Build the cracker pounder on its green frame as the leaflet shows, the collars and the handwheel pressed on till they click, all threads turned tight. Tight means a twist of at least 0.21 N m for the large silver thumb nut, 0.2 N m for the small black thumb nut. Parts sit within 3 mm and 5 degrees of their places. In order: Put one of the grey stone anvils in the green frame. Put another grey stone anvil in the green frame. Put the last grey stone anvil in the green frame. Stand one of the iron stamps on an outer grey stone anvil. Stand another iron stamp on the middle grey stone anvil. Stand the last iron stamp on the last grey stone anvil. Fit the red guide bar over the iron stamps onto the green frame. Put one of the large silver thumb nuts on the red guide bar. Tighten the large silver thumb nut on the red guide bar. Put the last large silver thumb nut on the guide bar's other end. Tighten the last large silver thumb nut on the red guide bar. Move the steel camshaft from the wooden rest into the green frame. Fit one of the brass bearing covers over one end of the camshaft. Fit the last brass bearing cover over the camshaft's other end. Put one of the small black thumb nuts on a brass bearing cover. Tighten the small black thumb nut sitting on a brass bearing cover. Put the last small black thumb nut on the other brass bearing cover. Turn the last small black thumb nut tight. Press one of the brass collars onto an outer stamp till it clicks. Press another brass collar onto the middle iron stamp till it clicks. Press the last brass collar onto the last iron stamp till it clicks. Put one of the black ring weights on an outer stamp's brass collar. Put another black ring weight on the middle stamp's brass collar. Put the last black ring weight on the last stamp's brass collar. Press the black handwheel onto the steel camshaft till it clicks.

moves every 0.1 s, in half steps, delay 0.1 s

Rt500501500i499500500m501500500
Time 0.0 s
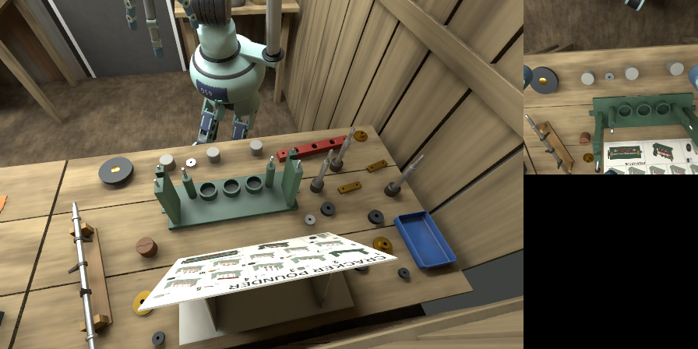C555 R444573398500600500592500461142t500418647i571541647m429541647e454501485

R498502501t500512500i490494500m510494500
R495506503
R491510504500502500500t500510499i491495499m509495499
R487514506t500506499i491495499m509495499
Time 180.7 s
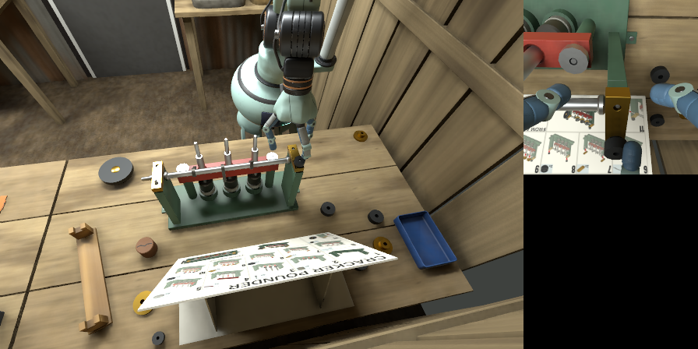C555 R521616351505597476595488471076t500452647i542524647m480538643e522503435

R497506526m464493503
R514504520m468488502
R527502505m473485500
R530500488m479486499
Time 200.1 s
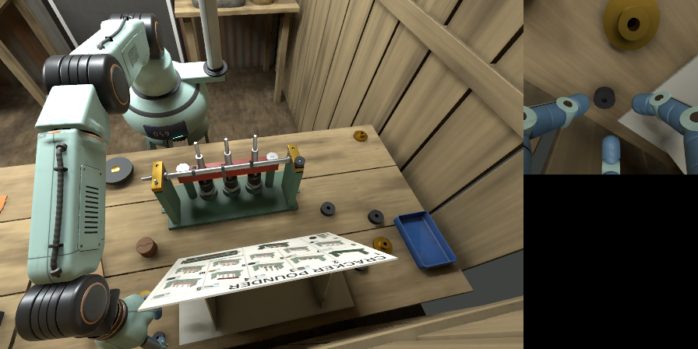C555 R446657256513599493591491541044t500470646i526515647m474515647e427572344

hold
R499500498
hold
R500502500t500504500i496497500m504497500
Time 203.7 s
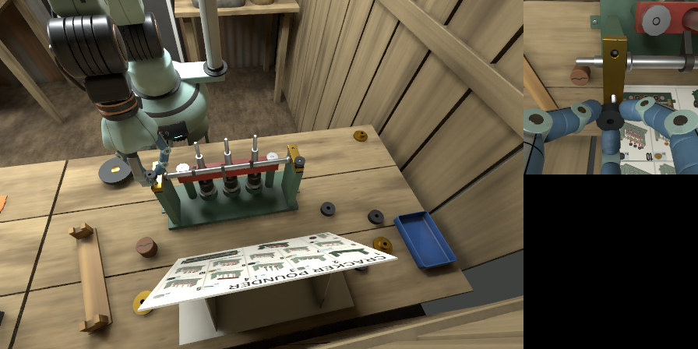C555 R444609325503599484594492468019t500482646i514509646m485509646e420504408

R500500500502500499500
hold
hold
hold
R504502498503500501500
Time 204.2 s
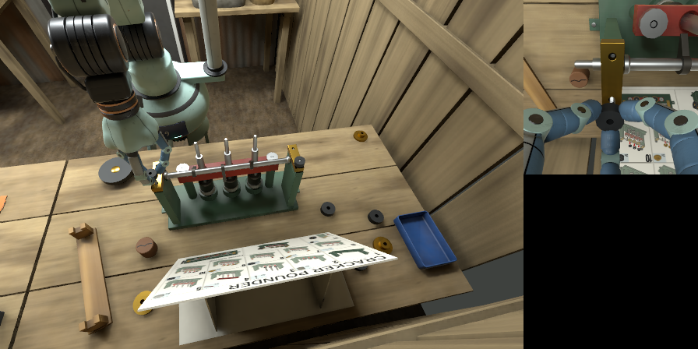C555 R444609325503599484594492468019t500482646i514509646m485509646e420505408

R504504498505500502500
R504506498
R502506499503500501500
R500506500
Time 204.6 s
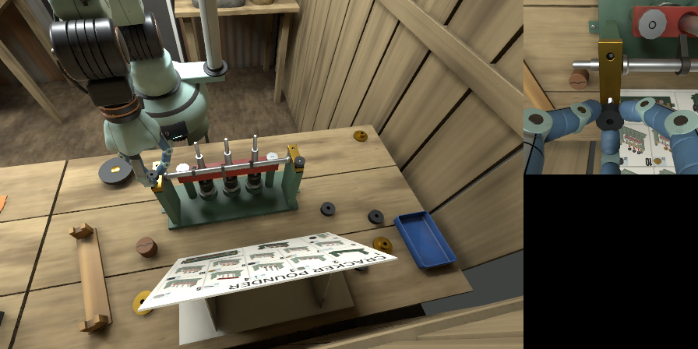C555 R444610325502599487595494468019t500482646i514509646m485509646e421505406

R500508500
R500510500
R500510500
R500508500i480491489
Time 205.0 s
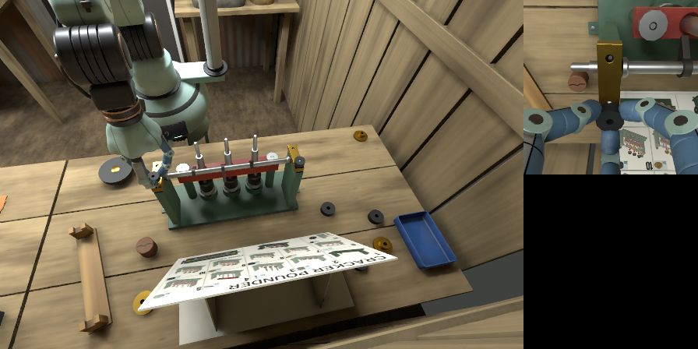C555 R444612325502599487595494468019t500482646i514509646m485509646e421506405

R500508500
R500508500
R500508500
hold
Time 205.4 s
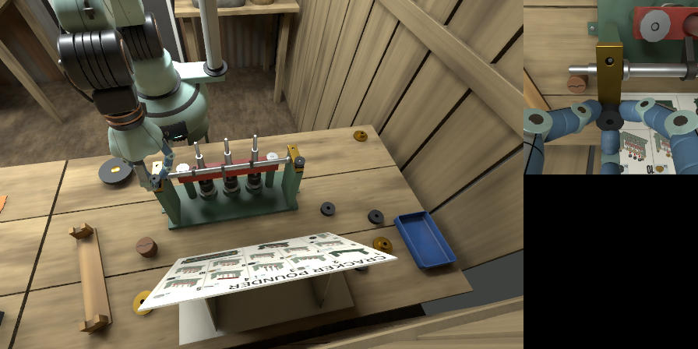C555 R444613325502599487595494468019t500482646i514509646m485509646e421506404

hold
R500500500
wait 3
R500500500
hold
hold
Rm522489486
Rt500513494i481492489m521490487
R500502500500504500500t500506498i490496496m511495495
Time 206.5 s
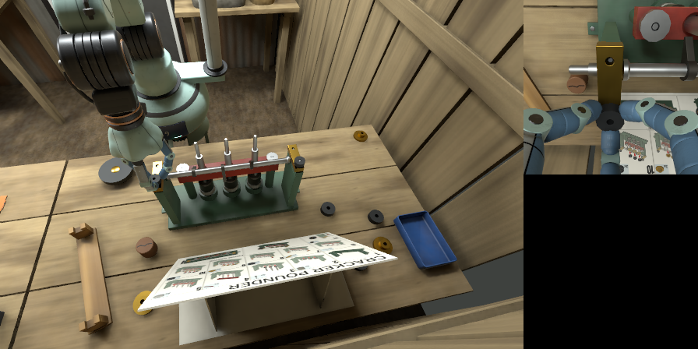C555 R444613325502599487595494468019t500482646i514509646m485509646e421506404

R500504500500510500500t500499500i500500501m500499500
R500506500500512500500t500498500i502501500m498501500
R500506500500514500500t500496500i503502500m496502500
R499504503504502500500t500488500i511506500m490506500
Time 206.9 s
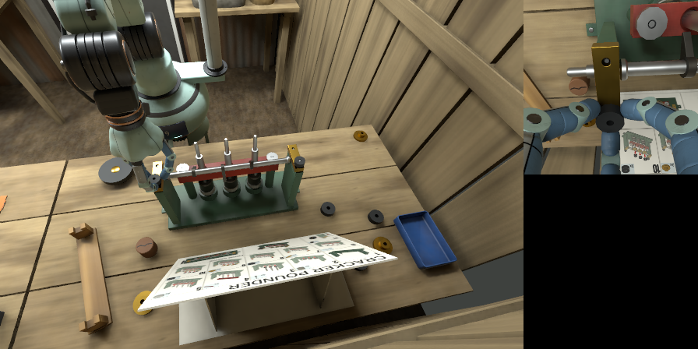C555 R444614325501599487592494461023t500480646i516510647m482510647e421506404

R498500505509486500500t500477500i523513499m479512499
R496504515502484499500t500476500i523513500m478512500
R494510529486492498500m485509500
R494510534478498495500i507504500m493504500
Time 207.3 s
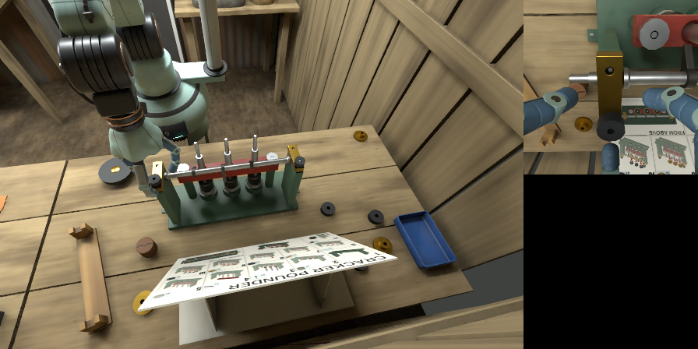C555 R444615327502599489594494467071t500456647i538522647m462521647e421506404

R495506531480500496500i502501500
R486504522488500499500
R475504517
R471502523
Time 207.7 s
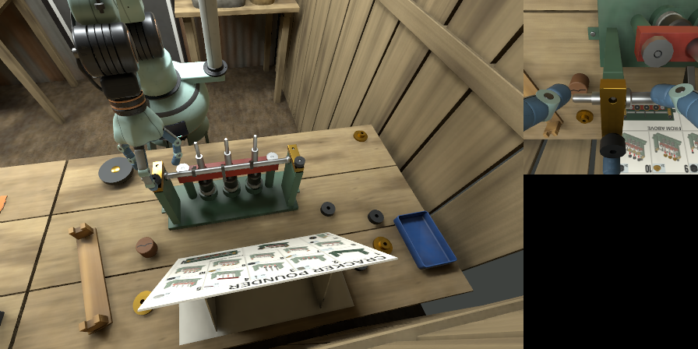C555 R441616333504597476594488469084t500452646i541524647m455528647e418503415

R480502536500500500500m505495500
R497502541m508494499
R517502536m511496499
R534500519m510498499
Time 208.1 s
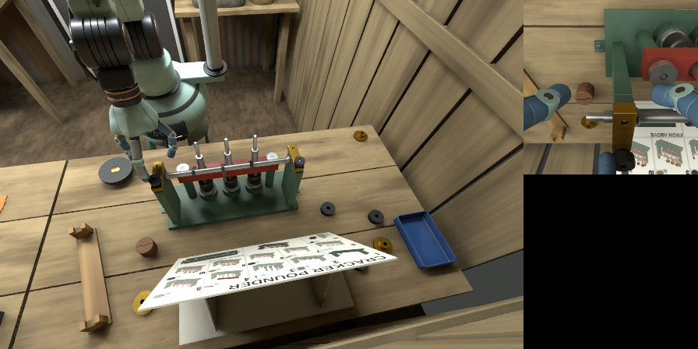C555 R439616340505597476594488469081t500452646i541524647m454521646e416502420

R539500499m506501500
R533500480m500502501
R518500467m497503501
R500498462m494503501
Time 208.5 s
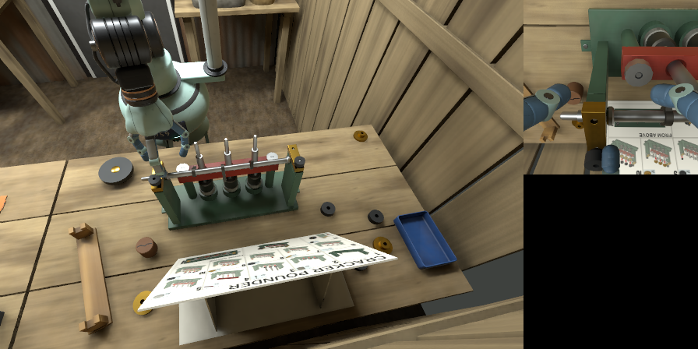C555 R446616338504597476594488469075t500452646i541524647m465522646e418502417

R481498465m492502501
R467500478m491501501
R459500497m491500500
R465502519m495496500
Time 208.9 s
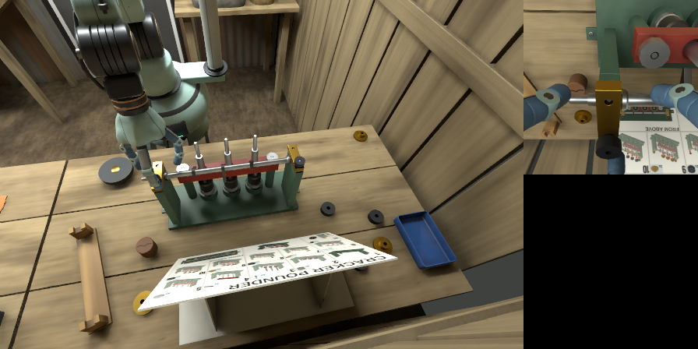C555 R441616333505597476595488470084t500452646i541524647m456531647e418503415

R477502535m500493499
R497502541m504491500
R516502539m509492500
R531500523m511494500
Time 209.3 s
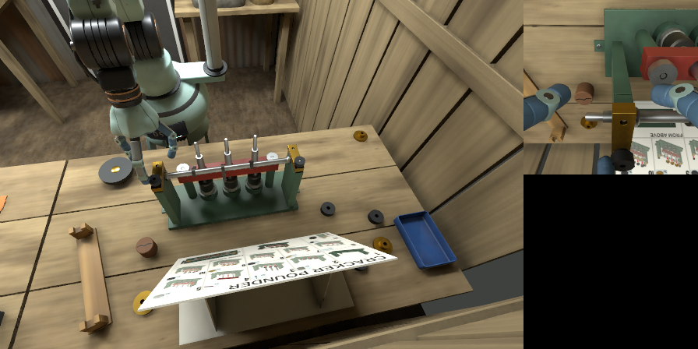C555 R440617340504597476594488469085t500452646i541524647m449519646e416502420

R538500502m512500500
R534500479m508504500
R521500465m504508501
R503500459m498509501
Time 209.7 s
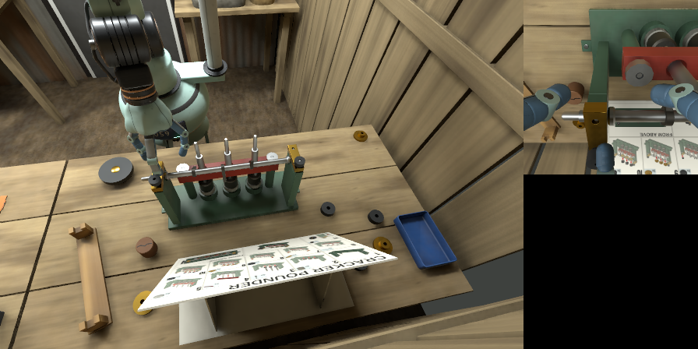C555 R446616339504597476594488469073t500452646i541524647m466516645e417502419

R482502462m492508502
R467502478m489505502
R460502499m486500501
R463502520m489494500
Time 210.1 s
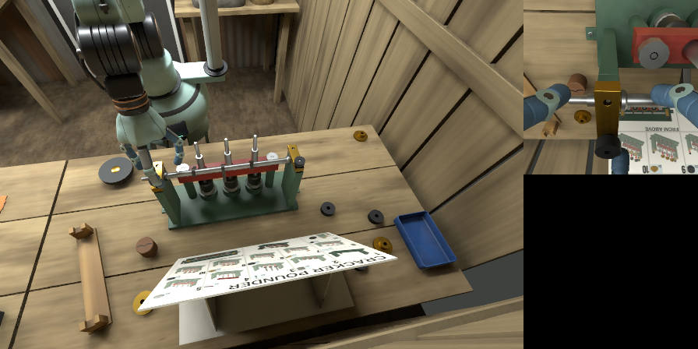C555 R442616333505597476595488470082t500452646i541524647m462534647e418503414

R476502534m496490500
R495502540m504491500
R516502539m509491500
R531500523m513493500
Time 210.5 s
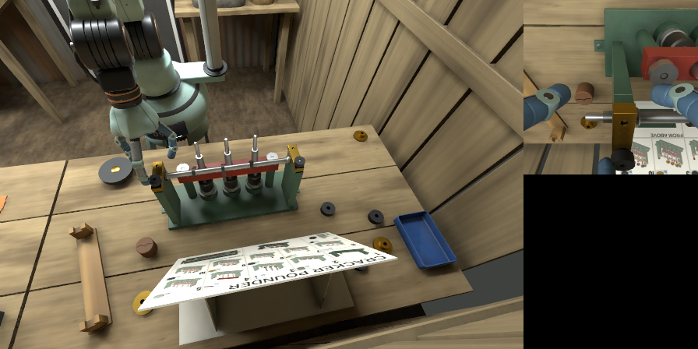C555 R440617340504597476594488468085t500452646i541524647m448520646e416502420

R538500502m512497500
R535500481m508503500
R521500465m502505501
R501500460m497508502
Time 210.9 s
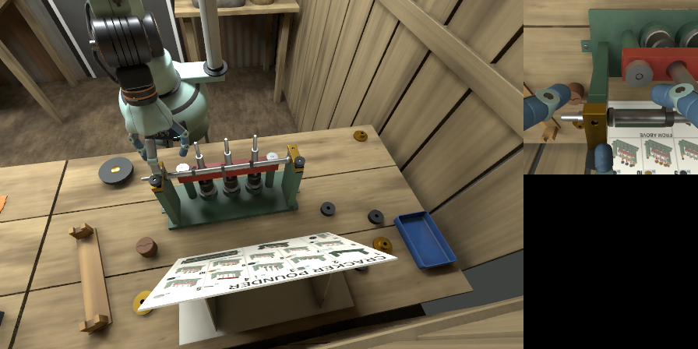C555 R446617339504597476594488469073t500452646i541524647m466514645e417502418

R482502462m492511502
R468502475m487508502
R460502495m485505502
R461502516m486498501
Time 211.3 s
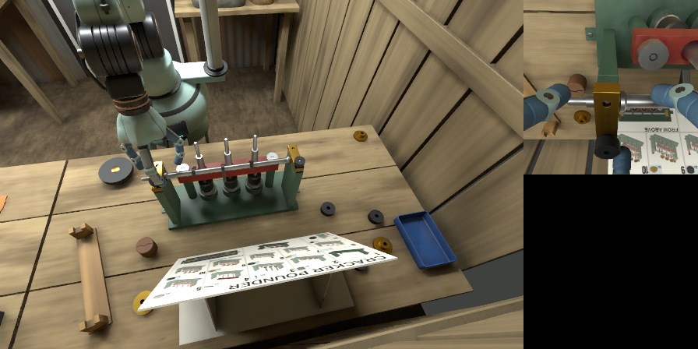C555 R443617333505597476595488470081t500452646i541524647m465534646e418503414

R474502534m493492500
R496502542m501489500
R515500540m509487500
R530500526m517489501
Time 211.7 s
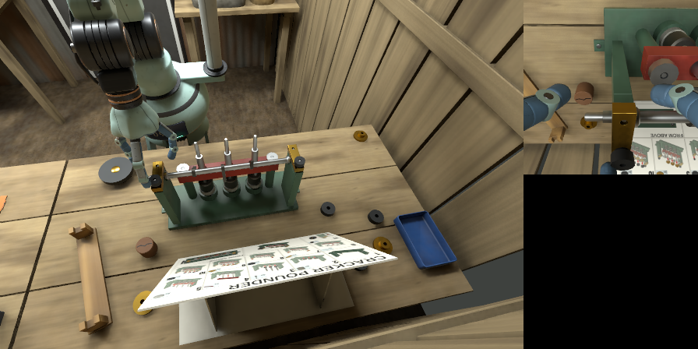C555 R439617339504597476594488469092t500452646i541524647m440528645e417502419

R540500505m521491501
R536500483m521500501
R527504467m518509501
R508504461m508515502
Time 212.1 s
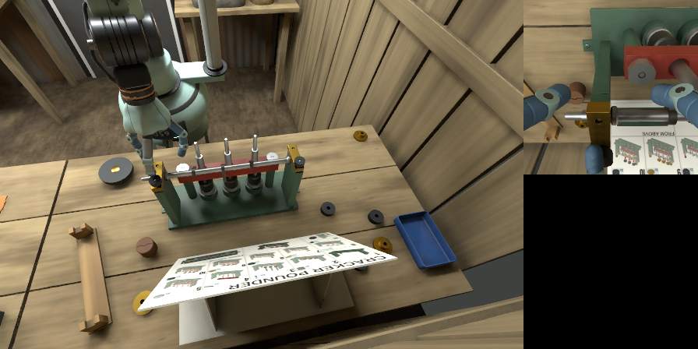C555 R445616339504597475594488468073t500452646i541524647m462505643e417502419

R486506462m497517504
R480508467m488518505
R488510470m478517507
R496510473m470518507
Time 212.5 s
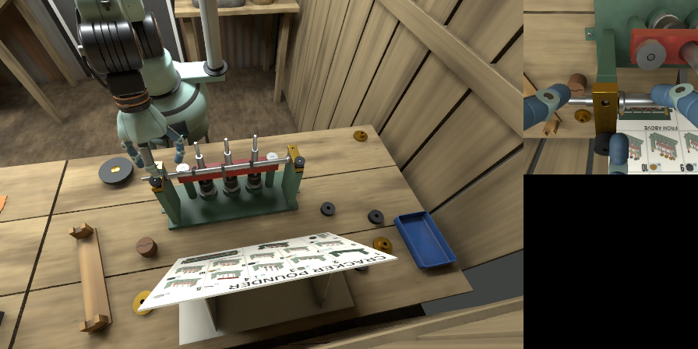C555 R444616333505597475594488469067t500452646i541524647m486524640e418503414

Rm463513506
Rm476505501
Rm496493500
Rm505489500
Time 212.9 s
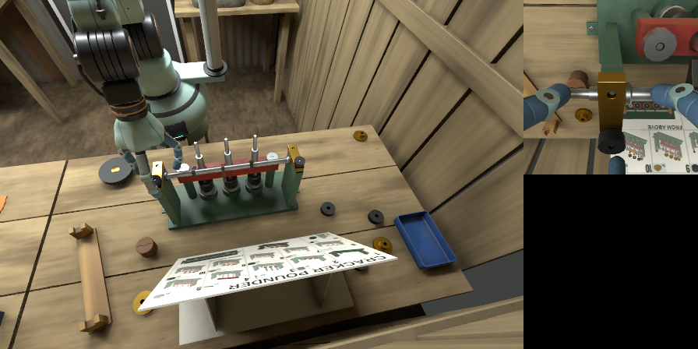C555 R443617330505597476594488469089t500452646i541524647m450535647e419504412

Rm508490499
R504500500
R527500505
R539500512
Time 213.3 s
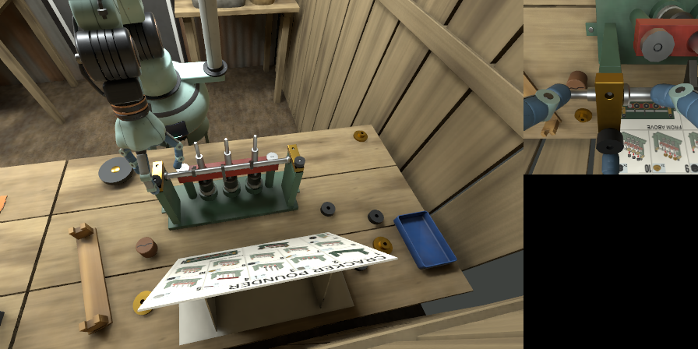C555 R445617331504597476594488469080t500452646i541524647m458524646e419504411

R518502524
R486502531
R465500515
R457500494
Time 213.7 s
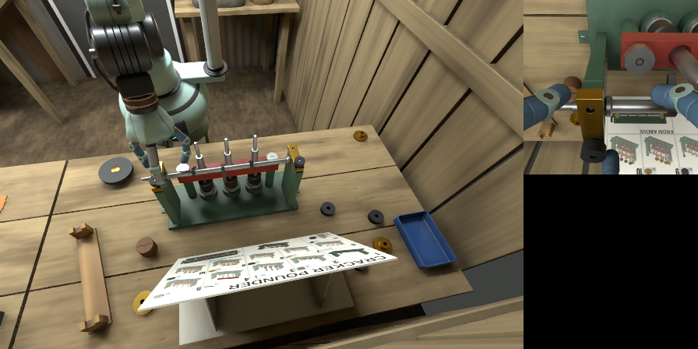C555 R446617335505597476594488469081t500452646i541524647m458526646e419503414

R453500494m500496500
R458498496m501490501
R493494472m506487500
R536492454m507488500
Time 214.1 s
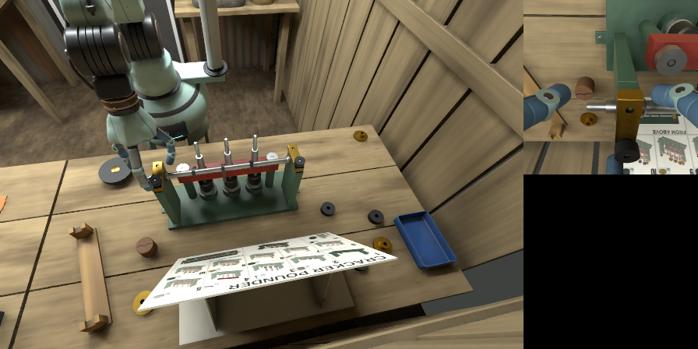C555 R439617332505597476594488469081t500452646i541524647m458526647e418503414

R559500480m501496500
R553506523m499500500
R519504544499500498500
R485502538m499502500
